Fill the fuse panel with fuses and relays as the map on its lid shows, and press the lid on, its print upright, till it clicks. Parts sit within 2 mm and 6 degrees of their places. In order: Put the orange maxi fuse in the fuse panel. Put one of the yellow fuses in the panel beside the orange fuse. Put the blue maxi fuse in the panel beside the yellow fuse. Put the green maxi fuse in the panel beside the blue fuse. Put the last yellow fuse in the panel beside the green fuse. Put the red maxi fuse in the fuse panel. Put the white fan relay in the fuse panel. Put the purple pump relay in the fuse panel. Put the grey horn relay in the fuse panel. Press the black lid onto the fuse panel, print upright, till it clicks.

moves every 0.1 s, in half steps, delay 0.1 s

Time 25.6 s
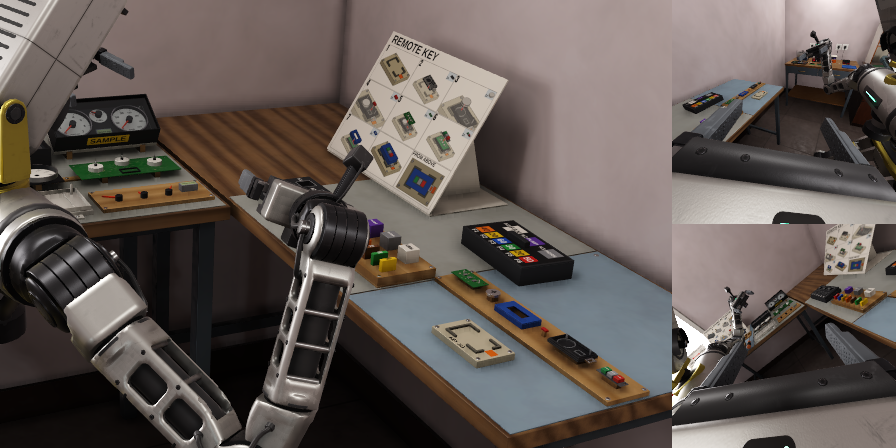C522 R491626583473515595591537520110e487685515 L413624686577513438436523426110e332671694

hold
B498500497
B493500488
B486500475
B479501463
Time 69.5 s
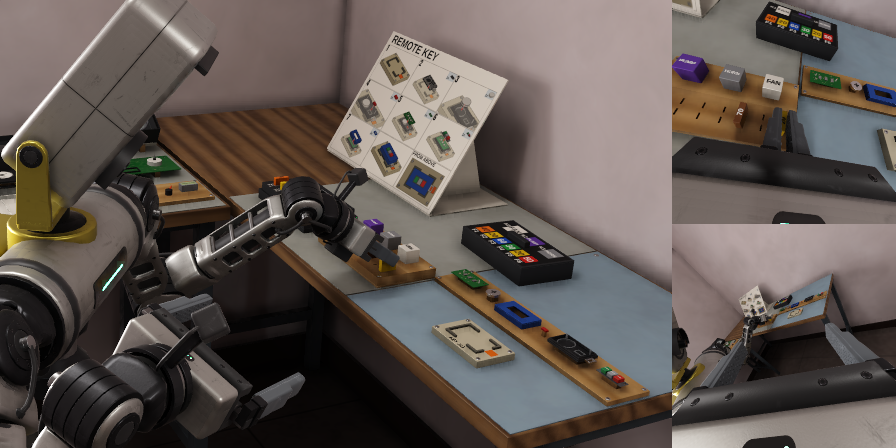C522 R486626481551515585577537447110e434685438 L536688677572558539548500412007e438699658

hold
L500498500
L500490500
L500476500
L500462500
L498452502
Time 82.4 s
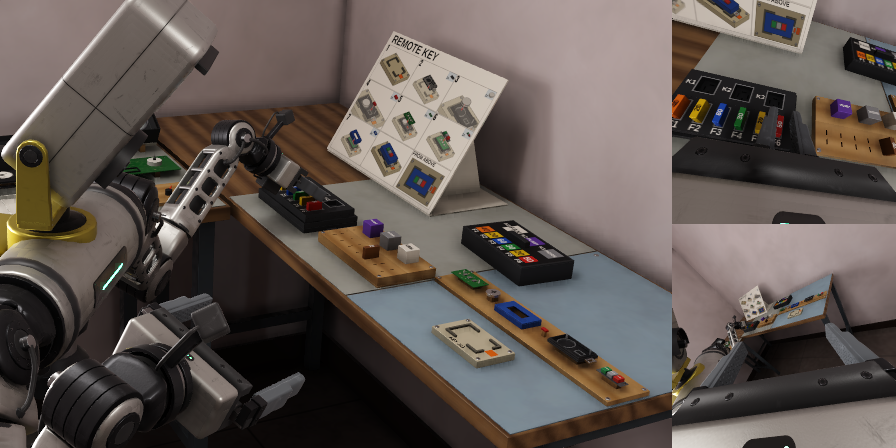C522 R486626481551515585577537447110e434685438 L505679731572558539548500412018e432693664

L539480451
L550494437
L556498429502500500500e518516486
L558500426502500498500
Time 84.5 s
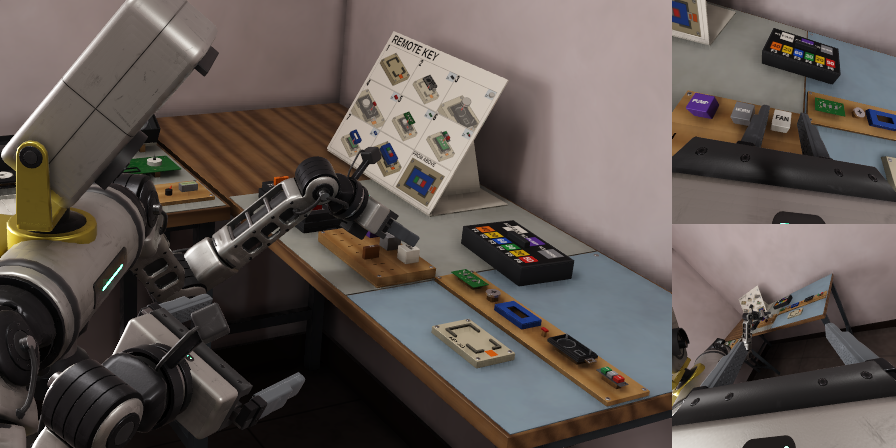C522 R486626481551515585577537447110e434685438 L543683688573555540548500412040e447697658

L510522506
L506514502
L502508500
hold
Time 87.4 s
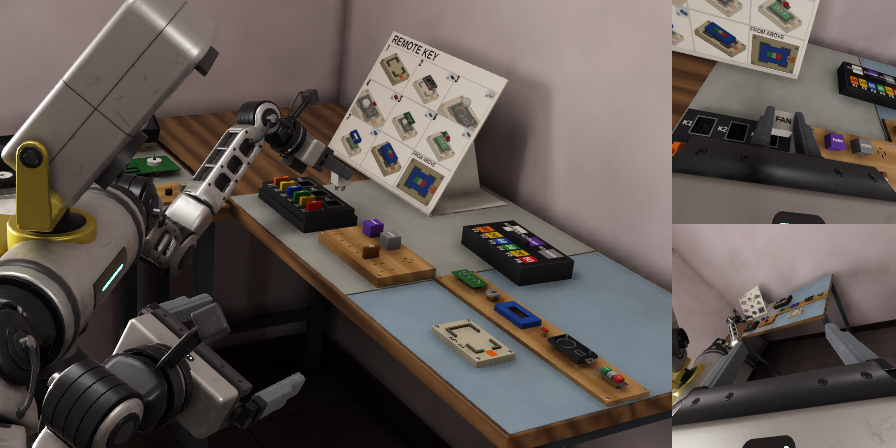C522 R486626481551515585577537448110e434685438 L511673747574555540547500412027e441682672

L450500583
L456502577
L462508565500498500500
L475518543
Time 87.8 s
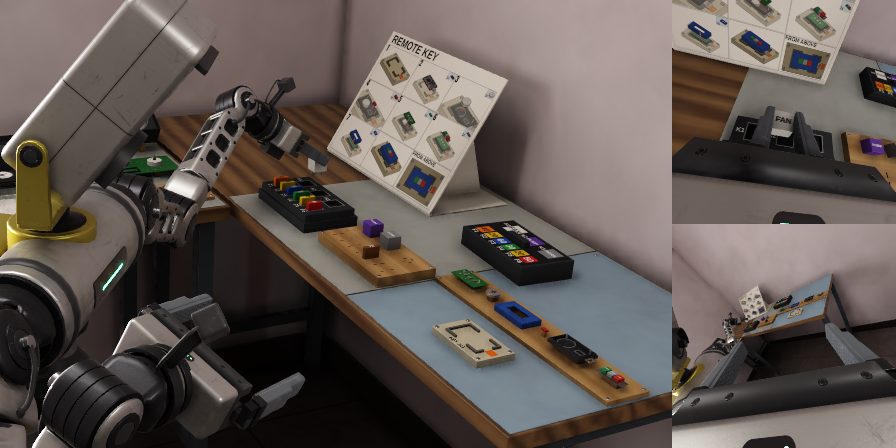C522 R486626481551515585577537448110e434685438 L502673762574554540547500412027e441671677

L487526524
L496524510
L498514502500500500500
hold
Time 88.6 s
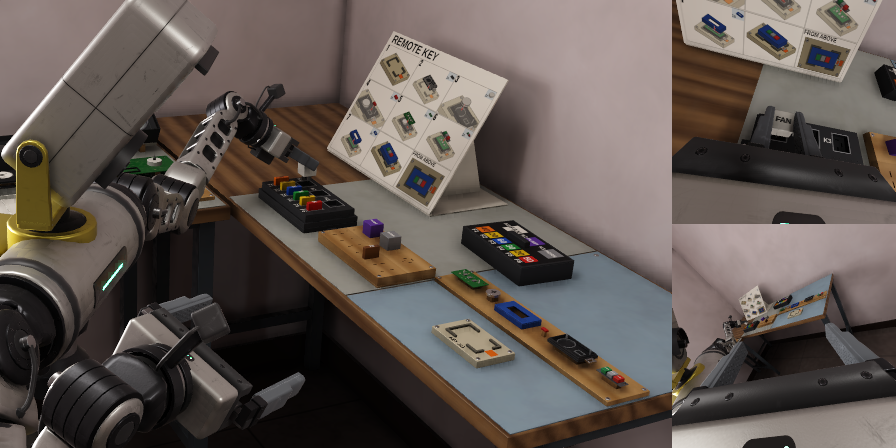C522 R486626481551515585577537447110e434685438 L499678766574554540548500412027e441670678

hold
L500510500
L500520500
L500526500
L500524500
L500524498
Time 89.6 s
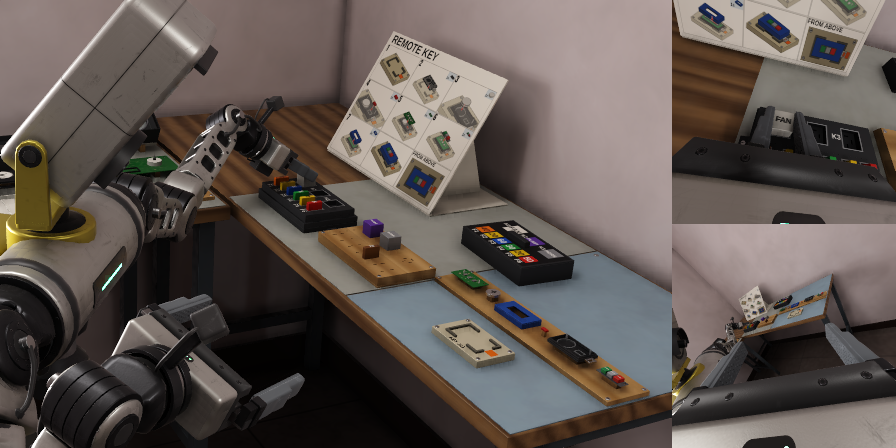C522 R486626481551515585577537448110e434685438 L499684766574553541548501412027e441673676

L500568498492502510500
L500568498
L500564498
L500546498492500506500
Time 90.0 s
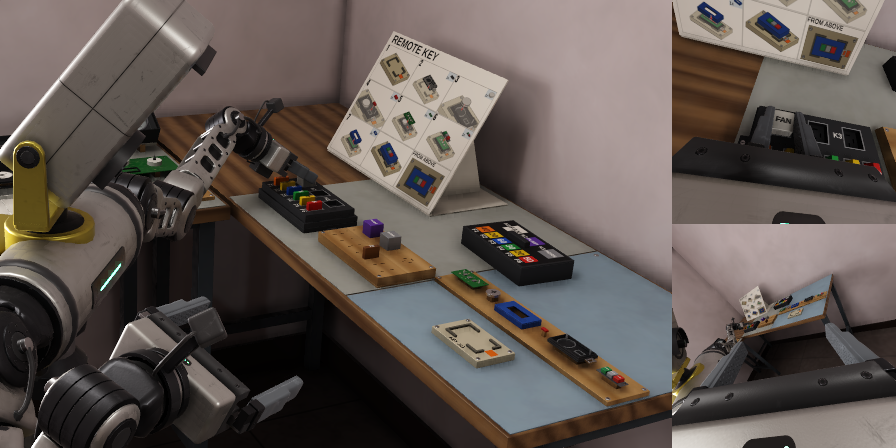C522 R486626480551515585577537448110e434685438 L499686766574554541548502412027e441673676

L500520498494500504500e506504498
L500508498494500502500
L502498498496500500500
L500496498
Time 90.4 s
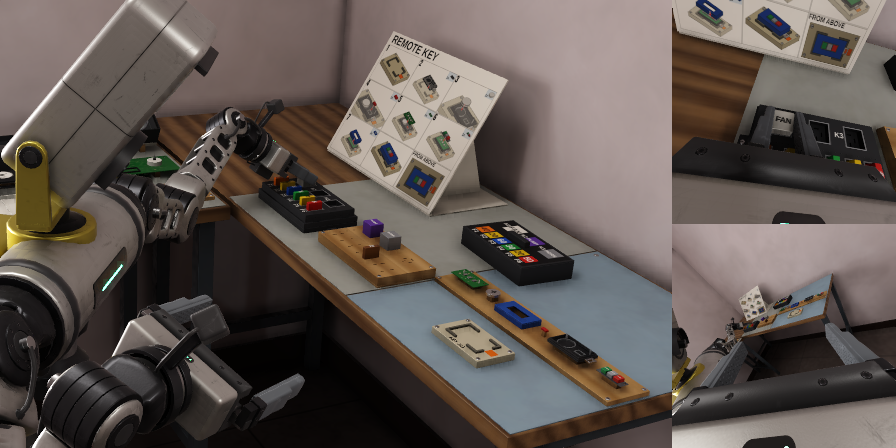C522 R486626481551515585577537447110e434685438 L499686767573554540548501412027e442673676

hold
L500496498
hold
L500496498498500500513
hold
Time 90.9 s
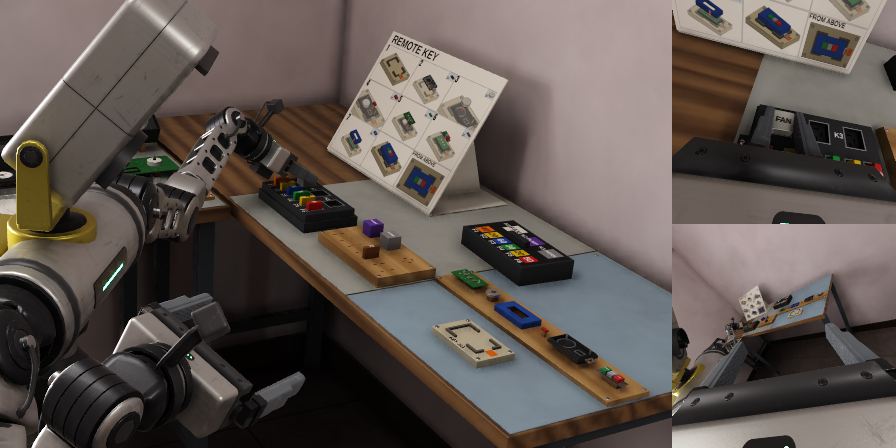C522 R486625481551515585577537447110e434685438 L499686767573555540548500412035e442673676

hold
L500500500500500500500
L500498500
L500488500
L500476498
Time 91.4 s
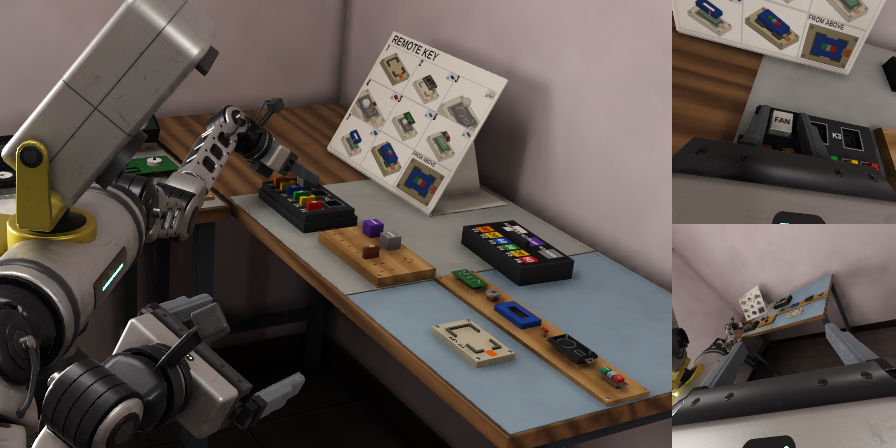C522 R486626481551515585577537447110e434685438 L499685766573555540548500412040e441672677

L506464488
L513462476
L523474455
L532490435
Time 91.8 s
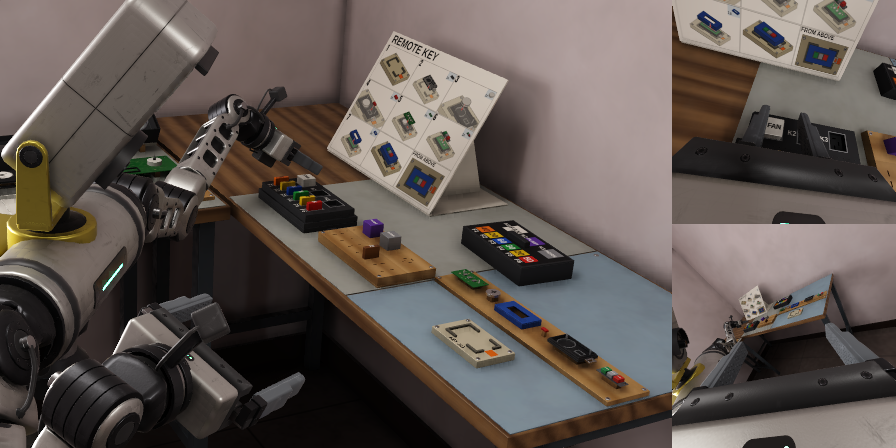C522 R486626481551515585577537447110e434685438 L501677762573555540548500412040e441675676

L538500421e499558470
L542500415e503554468
L544500413
L544500413
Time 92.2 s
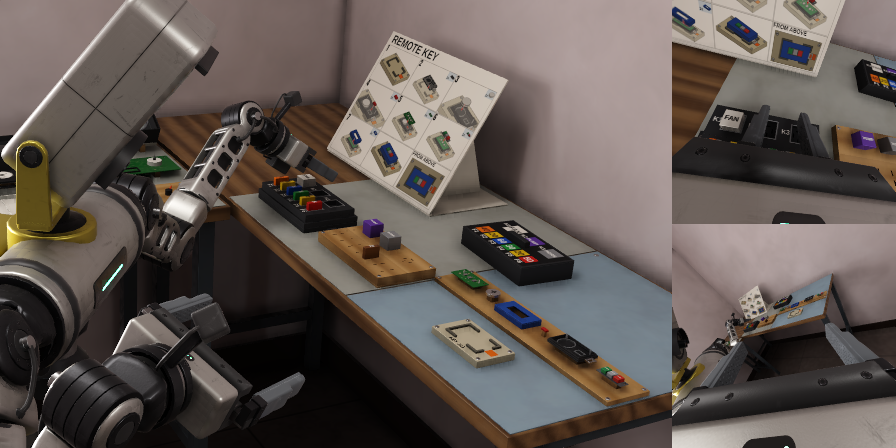C522 R486626481551515585577537447110e434685438 L510677745573555540548500412040e440687669

L542502413
L542502415
L540506419
L538508427
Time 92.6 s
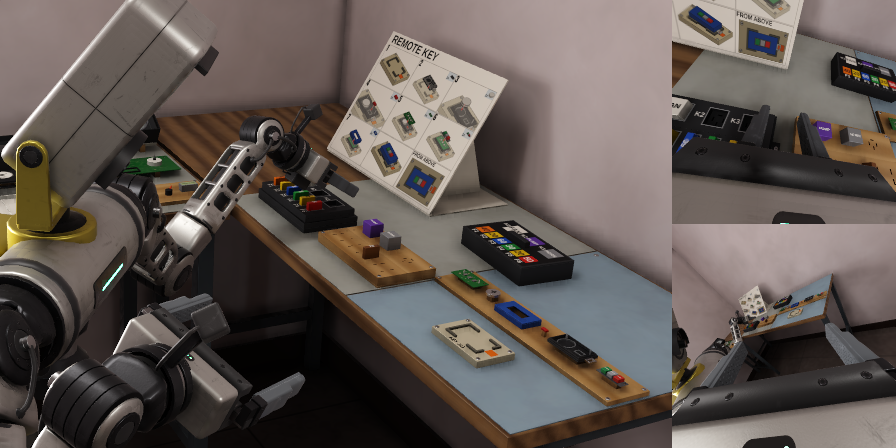C522 R486626481551515585577537447110e434685438 L519677726573555540548500412040e440694663

L530510441e511520480
L523510455
L515508472
L508506486
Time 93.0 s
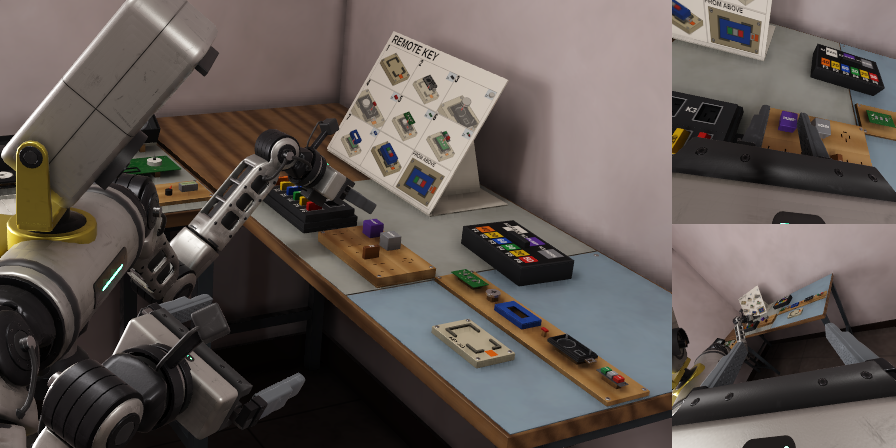C522 R486626481551515585577537447110e434685438 L526679714574555540548500412040e442697660

L502504494
hold
hold
hold
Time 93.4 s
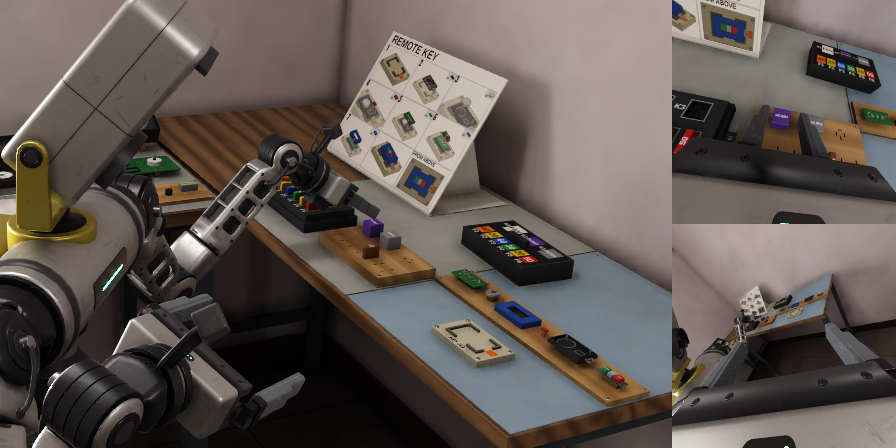C522 R486626481551515585577537447110e434685438 L526680713574555540548500412040e442697660

L510510506
L518522510
L520528511
L516528508
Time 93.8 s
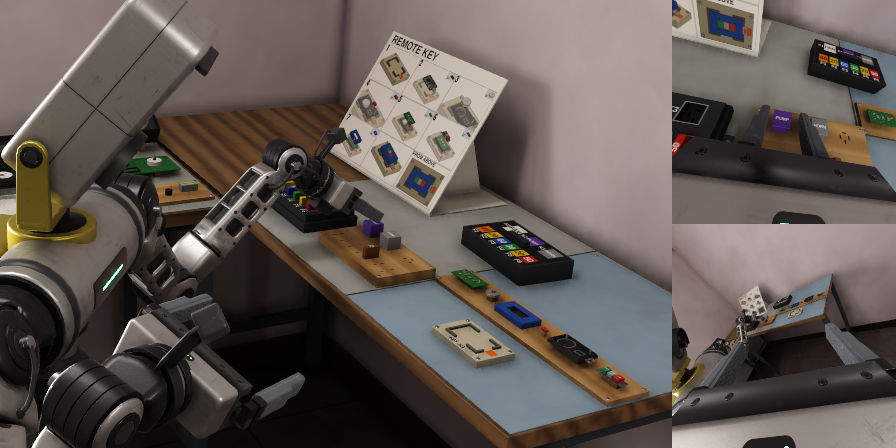C522 R486626481551515585577537447110e434685438 L529683715574555540548500412040e443698659

L510522504
L506514502
hold
L500502500
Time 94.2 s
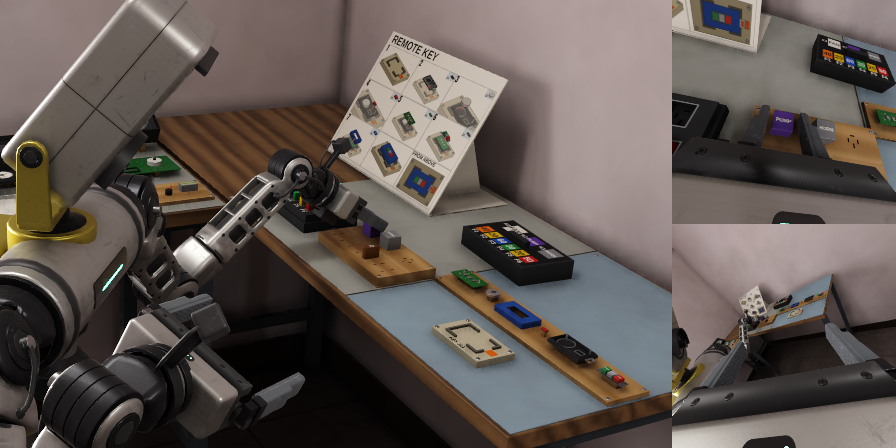C522 R486626481551515585577537447110e434685438 L531687716574555540548500412040e443698658

L500500500500500500460
hold
hold
L500500500
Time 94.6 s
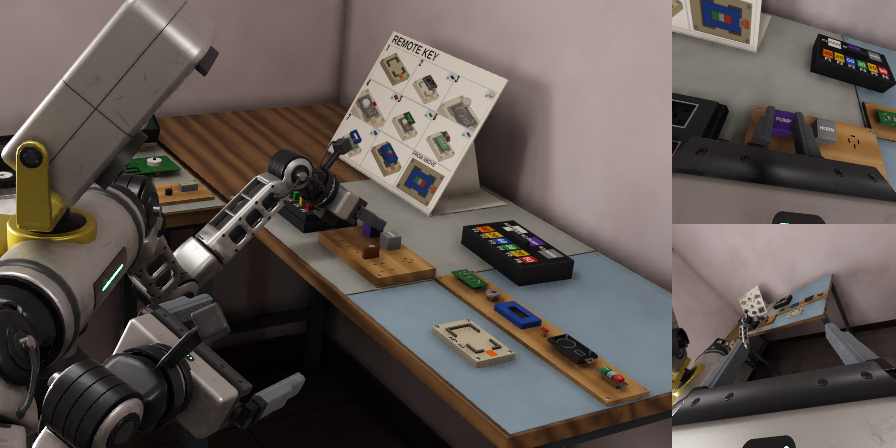C522 R486626481551515585577537448110e434685438 L531687716574555540548500412027e443698658

L500498500
L500490500
L500478500
L500464500
L498454502
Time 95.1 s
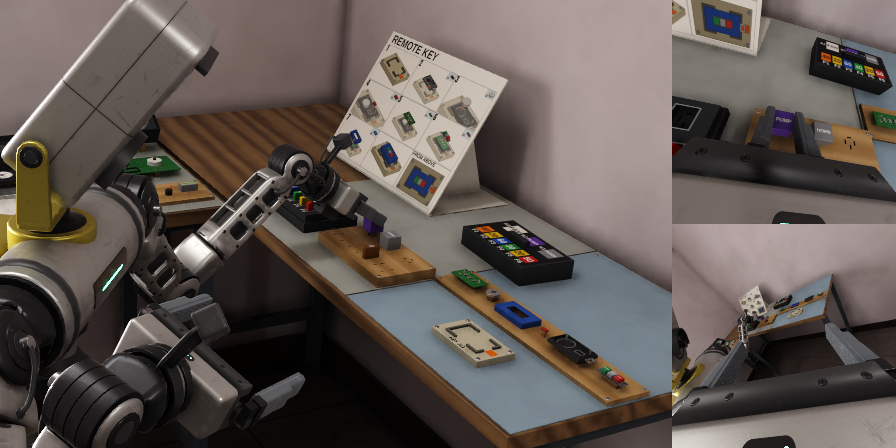C522 R486626481551515585577537447110e434685438 L531682716574555540548500412027e444696660

L492448512
L483450528
L469468549
L458486567
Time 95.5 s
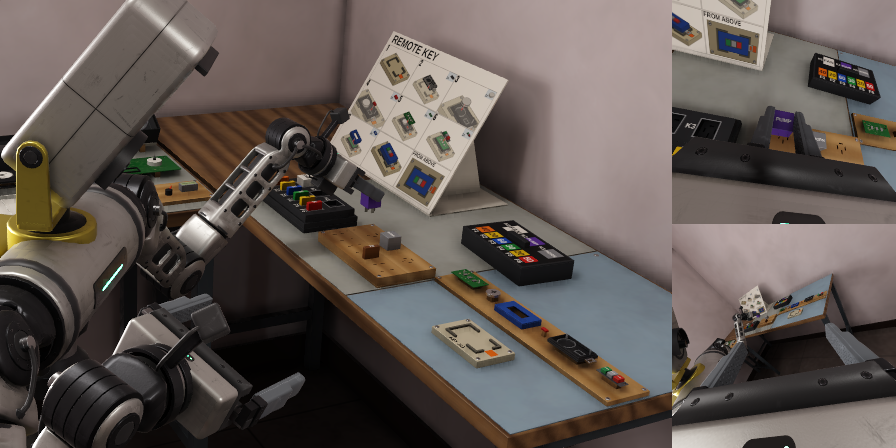C522 R486626481551515585577537448110e434685438 L527673722574555540548500412027e444690665

L452498579
L448500583e496480516
L446500585e498476518
L448500583e497470520
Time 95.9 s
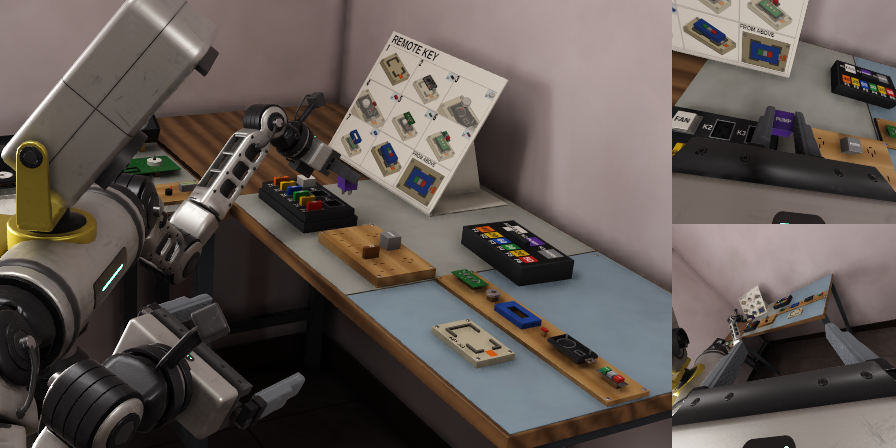C522 R486626481551515585577537448110e434685438 L515672739574555539547500412027e443686669

L452502575
L460508563
L475520541
L487526522
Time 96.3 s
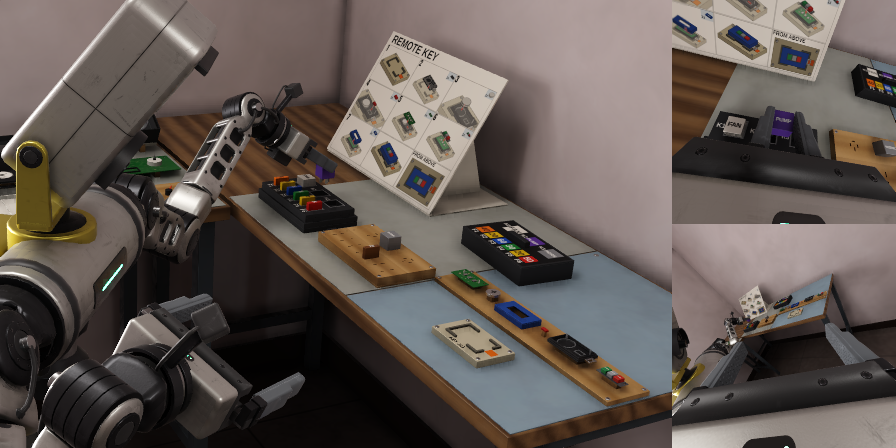C522 R486626481551515585577537447110e434685438 L507674753574555540547500412027e442680673

L494524510
L498514502
L500506500
hold
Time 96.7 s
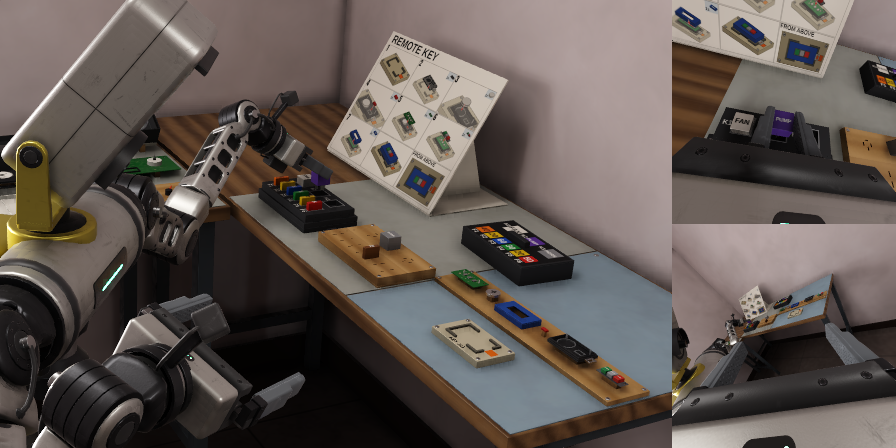C522 R486626481551515585577537448110e434685438 L506678754574555540548500412027e442681672

hold
hold
L500510500
L500520500
L500526500
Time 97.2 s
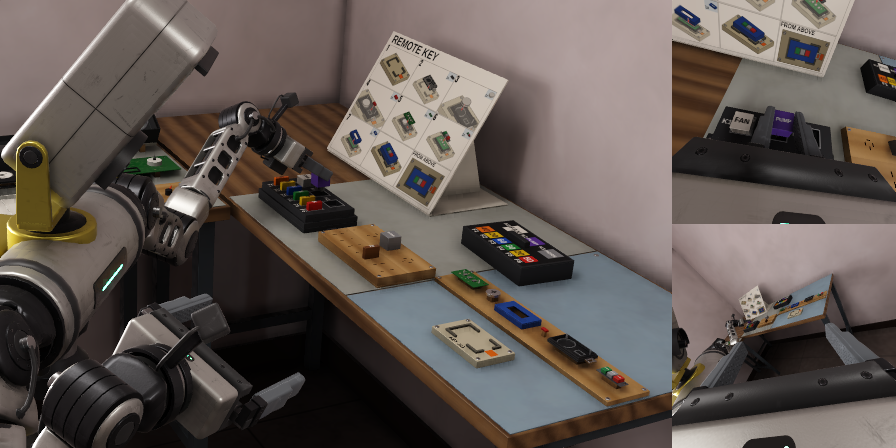C522 R486626481551515585577537447110e434685438 L506680754574555540548500412027e442682672

L500526500
L498524500
L498524500500500502500
L500532500498500504500
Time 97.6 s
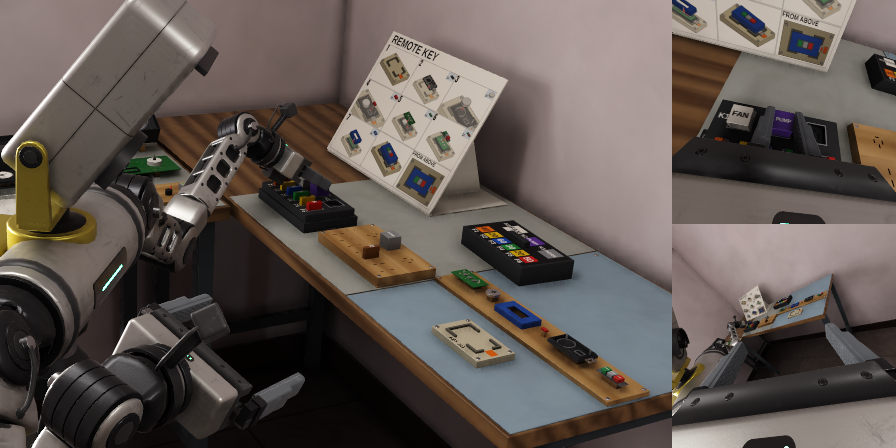C522 R486626481551515585577537448110e434685438 L506684754574554541548501412027e441684671

L500546500496500506500
L500558500494500508500
L500568500
L500570500492500510500
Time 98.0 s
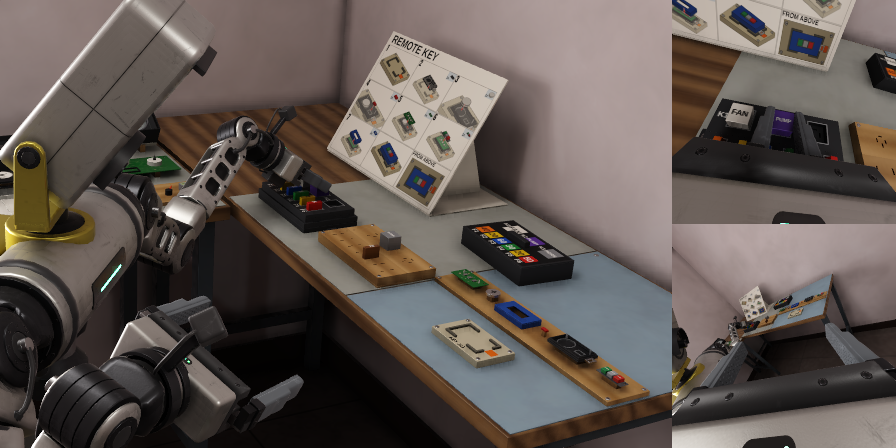C522 R486626480551515585577537448110e434685438 L506685754574553541548501412027e441685670

L500566500
L500546500492500510500
L500522500494500506500e506500500
L500510500
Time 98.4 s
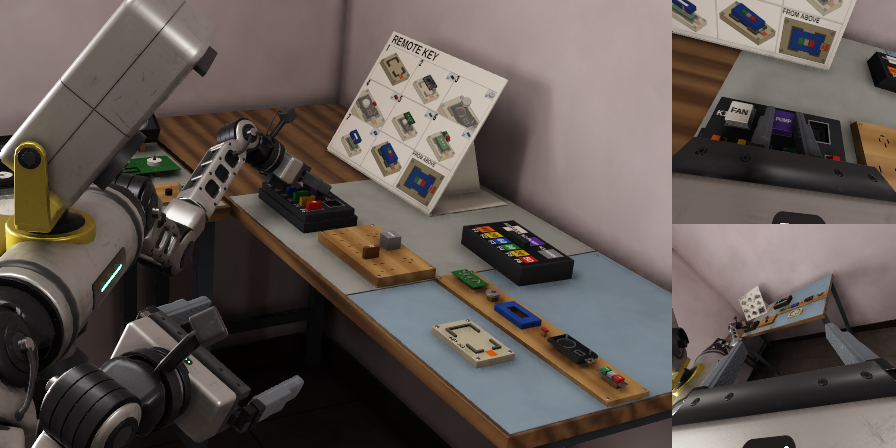C522 R486626481551515585577537448110e434685438 L506686754574553541548501412027e441685670

L500500500496500502500
L500498500
hold
hold
hold
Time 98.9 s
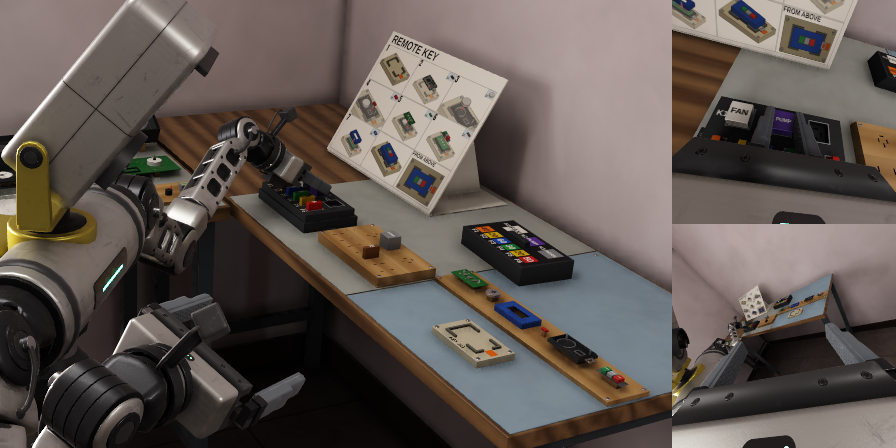C522 R486625481551515585577537447110e434685438 L506686754573555540548500412027e441684670

L500496498
hold
L500494498
hold
hold
L500494498500500500513
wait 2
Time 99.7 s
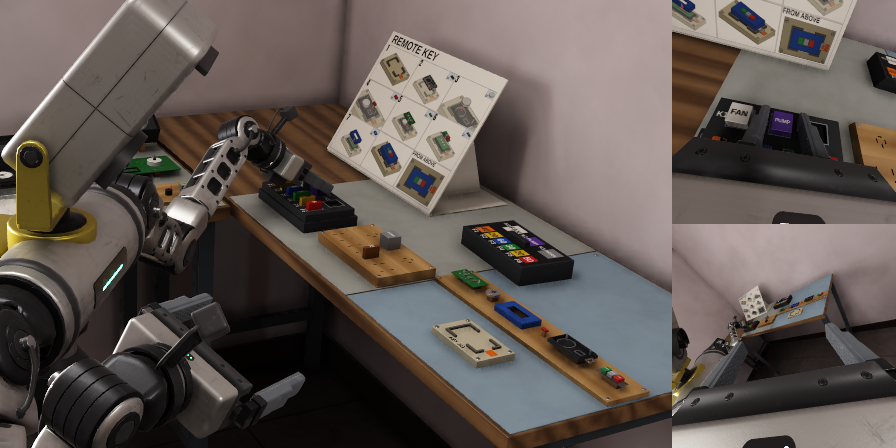C522 R486626481551515585577537448110e434685438 L506684754573554540548500412040e441684670

hold
L500496500
L500482500
L502470494
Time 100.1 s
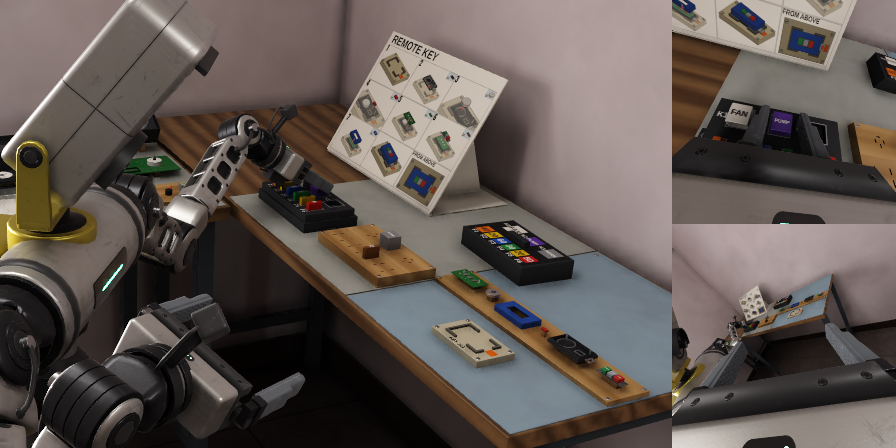C522 R486626481551515585577537447110e434685438 L506683754573555540548500412040e441683671

L508462482
L517466464
L528482443
L538496427e505536476
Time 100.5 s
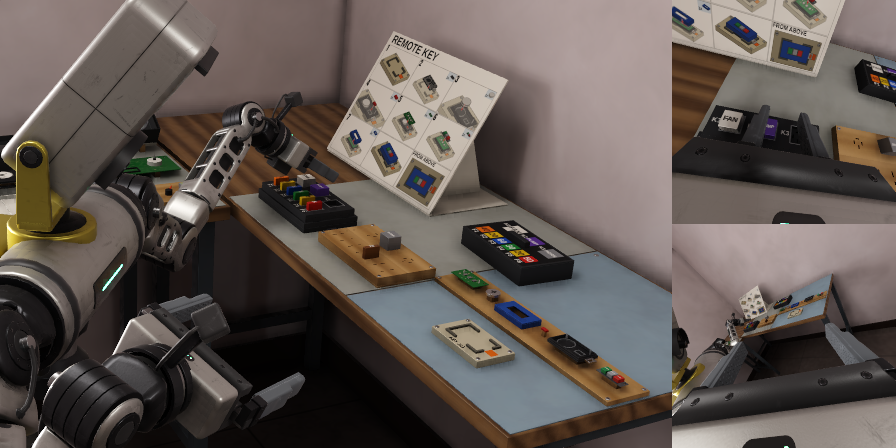C522 R486626481551515585577537447110e434685438 L510676746573555540548500412040e441685670

L542500417e509536472
L544500413e507532474
L542500413e505528476
L544500413498502502500e507524478
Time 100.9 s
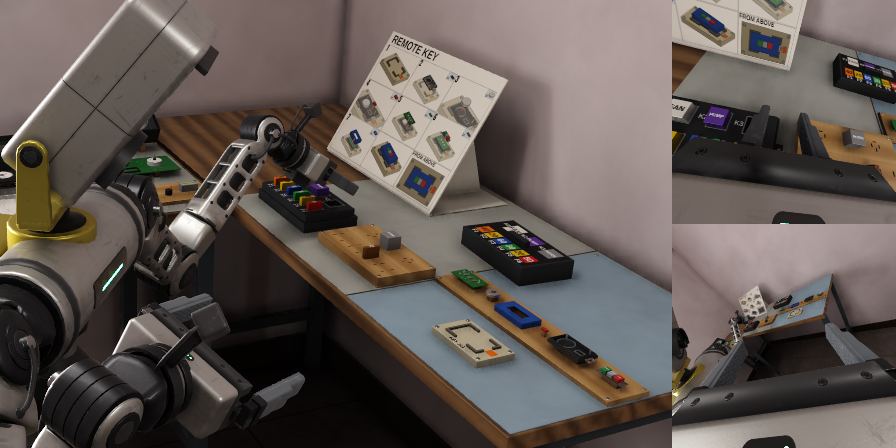C522 R486626481551515585577537447110e434685438 L519676728573555541548500412040e442693664

L544500413
L542504415
L538508421500500500500
L534510433
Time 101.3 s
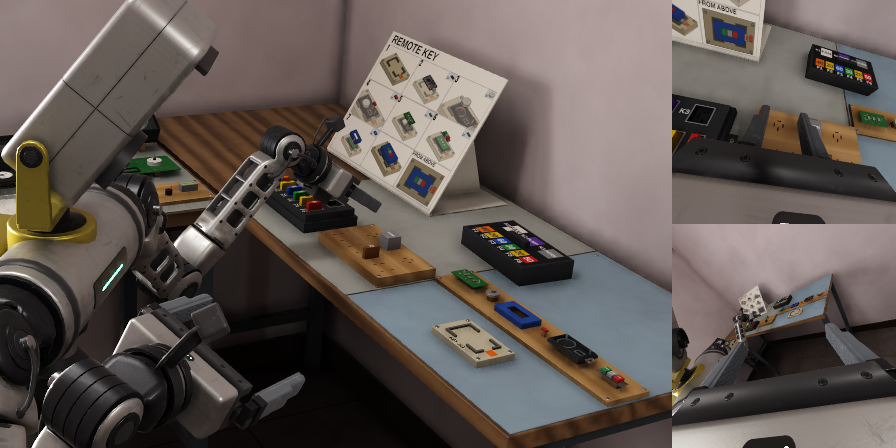C522 R486626481551515585577537447110e434685438 L529677709573556540548500412040e444697660

L527510447
L519510462
L511506478
L504502490
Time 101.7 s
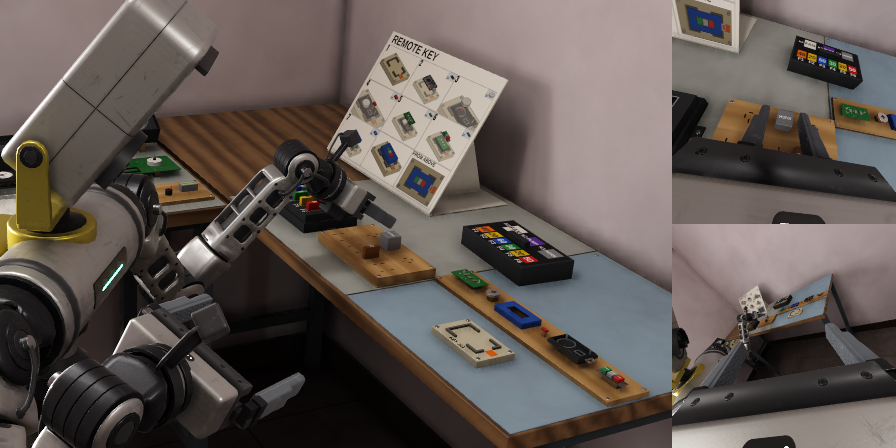C522 R486626481551515585577537447110e434685438 L533679700573556540548500412040e445698658

hold
hold
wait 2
L500502500
hold
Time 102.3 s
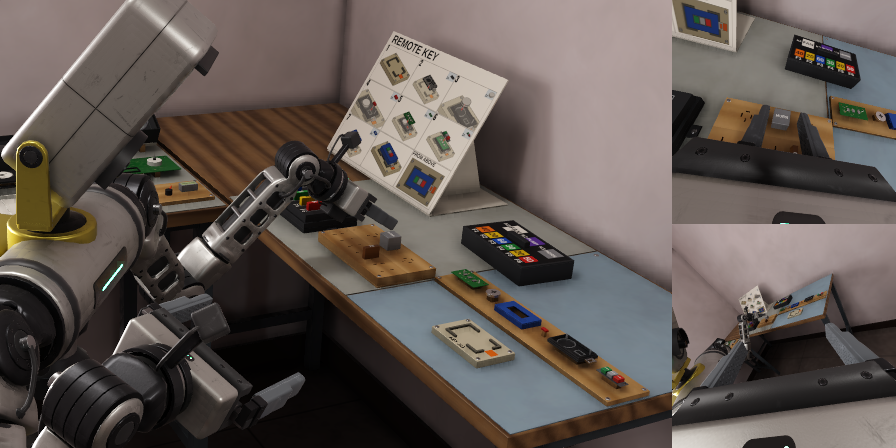C522 R486626481551515585577537447110e434685438 L533679700573556540548500412040e445699657

L500502502
hold
L500502500
hold
L502502500
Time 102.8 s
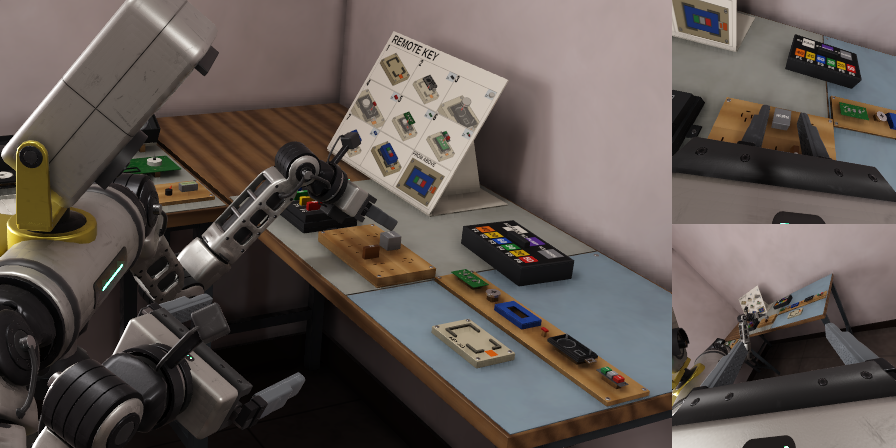C522 R486626481551515585577537447110e434685438 L533680700573556540548500412040e445699657

L510510504
L516520508
L518528508
L516528508
